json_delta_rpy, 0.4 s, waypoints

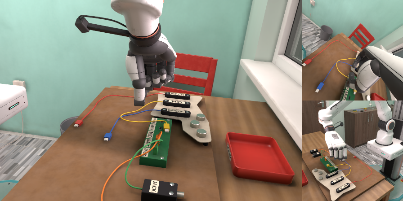R 596 63 849, 7 0 -100, -1 100 0, 9, tips 24 45 155, 25 89 157, 9 62 105, -14 57 94, -30 55 84. Base. Camera 691 -515 1106, -12 91 -40, 99 15 6

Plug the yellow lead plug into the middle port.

{"arm": {"position": {"x": 6.0, "y": -1.6, "z": 6.2}, "rotation": {"roll": -4.1, "pitch": 5.1, "yaw": 23.0}, "thumb": {"thumb_x": 0.0, "thumb_y": 0.2, "thumb_z": 0.4}, "index": {"index_x": 0.0, "index_y": -1.0, "index_z": 0.0}, "middle": {"middle_x": -0.5, "middle_y": 0.1, "middle_z": -0.3}, "ring": {"ring_x": 0.0, "ring_y": 0.1, "ring_z": 0.0}, "little": {"little_x": 0.3, "little_y": -0.1, "little_z": 0.1}}, "base": {"forward": 0.1, "left": 0.0, "turn_left": 0.0}}
